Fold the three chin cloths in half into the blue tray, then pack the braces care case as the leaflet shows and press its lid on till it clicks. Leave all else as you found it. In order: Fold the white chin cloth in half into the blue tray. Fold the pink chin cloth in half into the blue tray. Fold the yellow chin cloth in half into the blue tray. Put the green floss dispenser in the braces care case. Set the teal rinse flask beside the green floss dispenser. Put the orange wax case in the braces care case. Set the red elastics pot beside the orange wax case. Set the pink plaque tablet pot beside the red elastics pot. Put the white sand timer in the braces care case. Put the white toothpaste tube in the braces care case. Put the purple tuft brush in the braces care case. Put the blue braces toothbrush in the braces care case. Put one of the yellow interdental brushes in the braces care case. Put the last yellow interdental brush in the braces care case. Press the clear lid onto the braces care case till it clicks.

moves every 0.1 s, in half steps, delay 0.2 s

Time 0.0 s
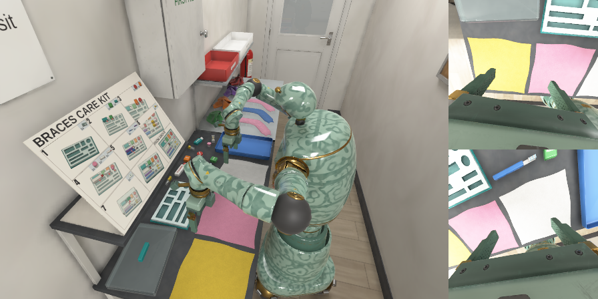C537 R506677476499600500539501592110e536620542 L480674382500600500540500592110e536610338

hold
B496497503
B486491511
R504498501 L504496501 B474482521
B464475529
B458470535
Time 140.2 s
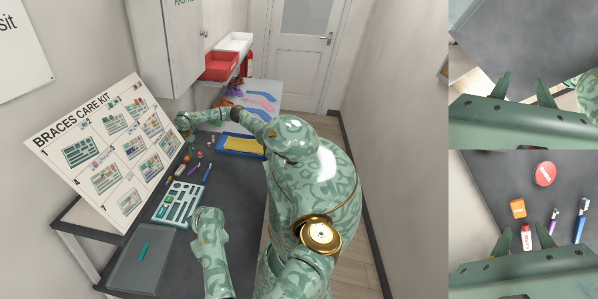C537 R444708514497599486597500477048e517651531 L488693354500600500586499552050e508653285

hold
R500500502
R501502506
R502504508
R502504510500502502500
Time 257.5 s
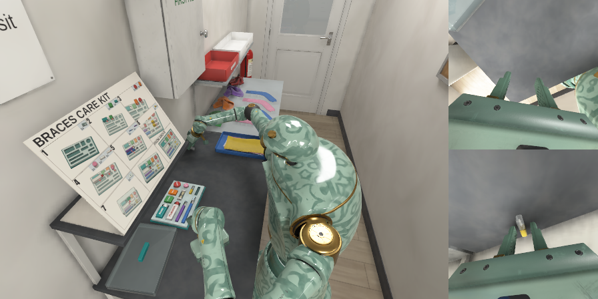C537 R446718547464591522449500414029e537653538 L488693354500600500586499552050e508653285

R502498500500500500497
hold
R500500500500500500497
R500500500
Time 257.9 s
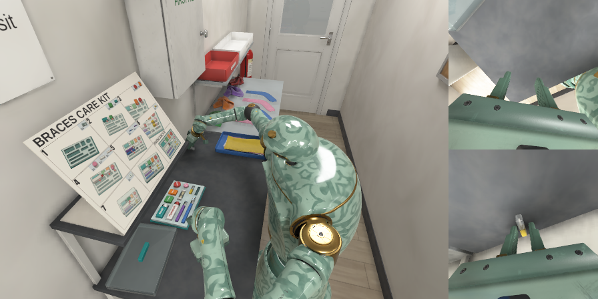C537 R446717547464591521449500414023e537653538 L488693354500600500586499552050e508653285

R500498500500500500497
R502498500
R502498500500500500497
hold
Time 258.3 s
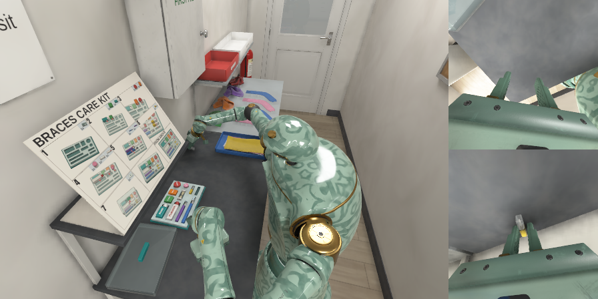C537 R446717547464591521449500414017e537653538 L488693354500600500586499552050e508653285

R500498500500500500497
hold
R500500500500500500497
hold
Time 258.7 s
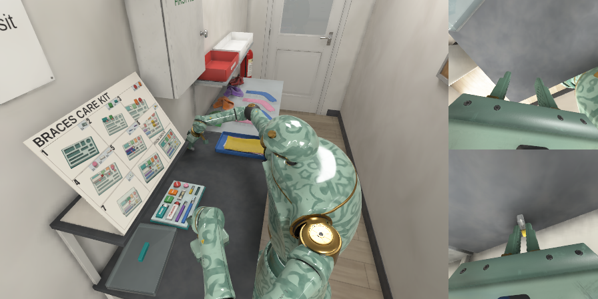C537 R446717547464591521449500414012e537653538 L488693354500600500586499552050e508653285

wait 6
R504484499
R507472496
R512466491500496502500
R515468486500492500500
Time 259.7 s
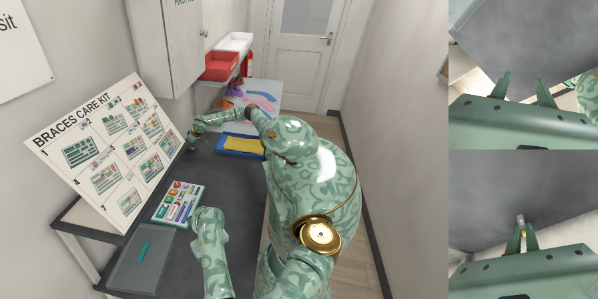C537 R446715547464591521449500414011e538652538 L488693354500600500586499552050e508653285

R519476475500482500500
R521486465500472500500
R523490454500468500500
R523492446500468500500
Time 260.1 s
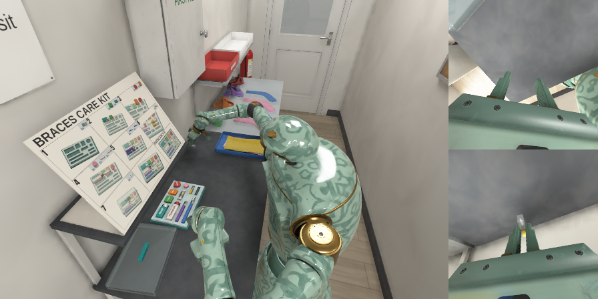C537 R450710543462591518458500409011e543648539 L488693354500600500586499552050e508653285

R524494440500468500500
R523494436500468500500
R522494434498468500500
R520496434498468500500
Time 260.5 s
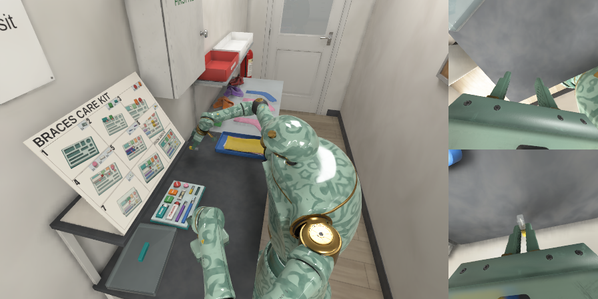C537 R455708529458591507484501401011e548645540 L488693354500600500586499552050e508653285

R519498436500468500500
R518498441500466500500
R517498445498466500500
R514500450498468500500e500506500
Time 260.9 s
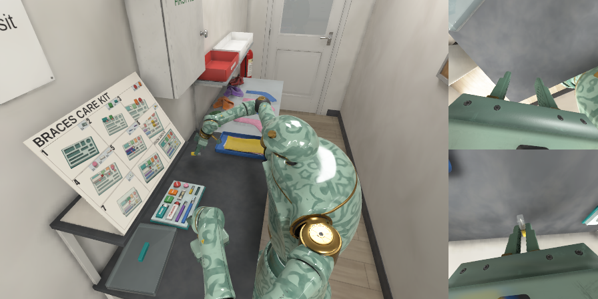C537 R458708517457590499505501400011e550643540 L488693354500600500586499552050e508653285

R514500450500468500500e498510500
R514500452500468498500
R514498452500468498500
R512500454498468500500
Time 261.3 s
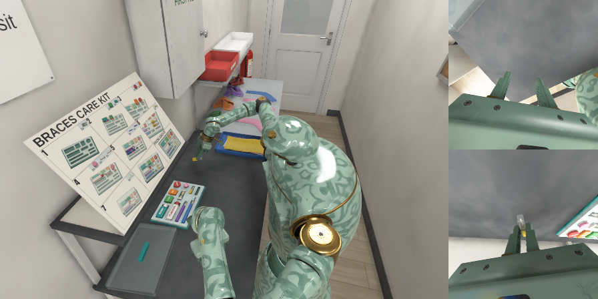C537 R461708506459590488530501405011e549644540 L488693354500600500586499552050e508653285

R512500454498468500500
R510500455500468500500
R510500453500468500500
R510502453500468500500
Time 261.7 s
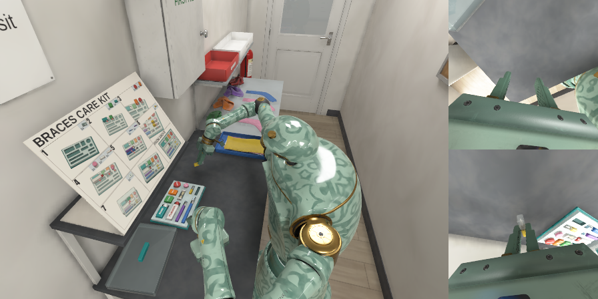C537 R464708496463591478552500414011e547645540 L488693354500600500586500552050e508653285

R510500451500468500500
R508500451498468500500
R507500449498468500500
R505500448500468500500
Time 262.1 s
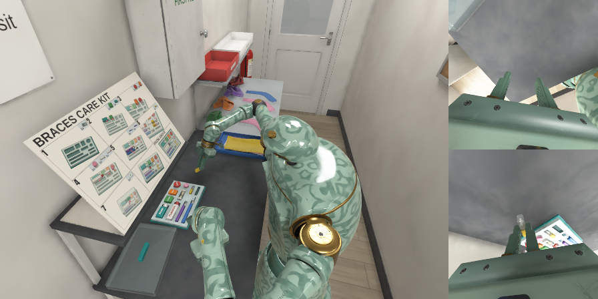C537 R466708485470591470571501429011e543648539 L488693354500600500586500552050e508653285

R504500444500468500500
R503502440500468500500
R502504436500468500500
R499504433500468498500
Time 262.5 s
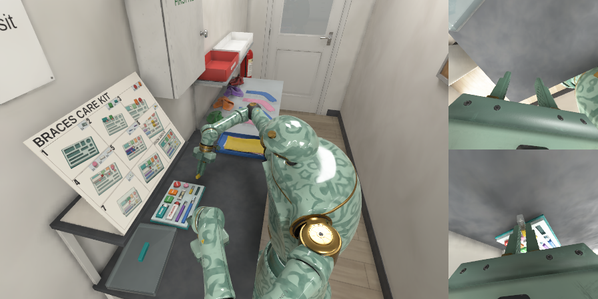C537 R466709473478591464586500449011e534654537 L488693354500600500586500552050e508653285

R496504437500472498500e441528474
R496506446500476500500e450520476
R497508460500484502500
R497512476500492500500
